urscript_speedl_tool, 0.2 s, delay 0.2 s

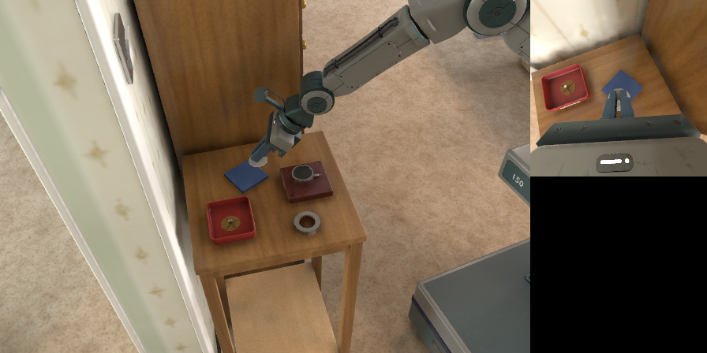R -74 805 842, -61 79 6, 10 0 99, 6. Camera 889, -5 72 69, 100 7 0

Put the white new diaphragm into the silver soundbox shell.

speedl(in_tool([-0.139, -0.031, -0.090, 0.01, 0.01, -0.02]), a=5)
rq_move(255)
